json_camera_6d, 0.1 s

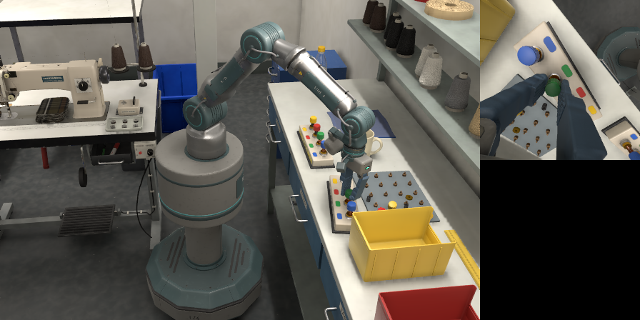R 333 99 1543, -1 83 56, -58 -46 68, 23. Camera 1025, 0 -83 -56
{"arm": {"position": [0.333, 0.099, 1.543], "rotation": [-0.817, 0.316, -0.482, -0.576, -0.459, 0.676], "gripper": 0.023}}

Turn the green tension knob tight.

{"arm": {"position": [0.338, 0.097, 1.544], "rotation": [-0.996, 0.047, -0.077, -0.090, -0.552, 0.829], "gripper": 0.014}}
